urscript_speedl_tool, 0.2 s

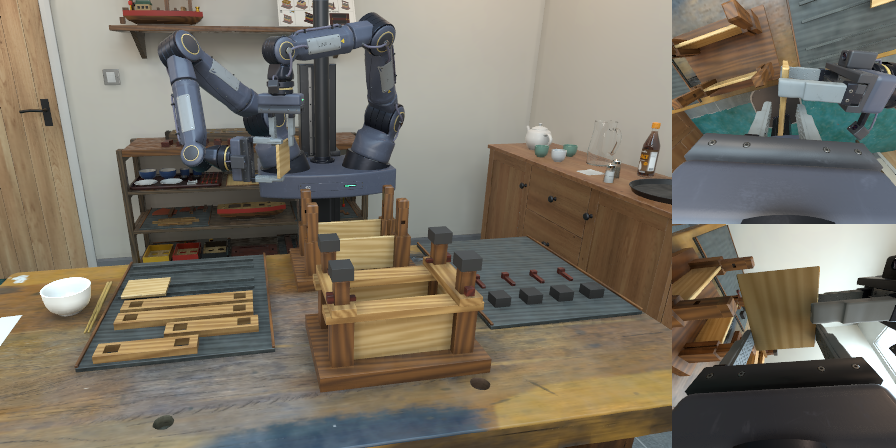R -149 262 1228, 99 0 -17, 0 -100 0, 87. L -140 218 1264, 0 100 0, -98 0 17, 35. Base. Camera 562, 0 34 94, 100 0 0

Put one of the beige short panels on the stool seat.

speedl(in_tool([0.000, 0.000, 0.000, 0.00, 0.00, 0.00]), a=5) # right
rq_move(76) # right
speedl(in_tool([0.003, 0.001, 0.005, 0.00, 0.00, 0.00]), a=5) # left
rq_move(173) # left
set_base([0.000, 0.000, 0.00])
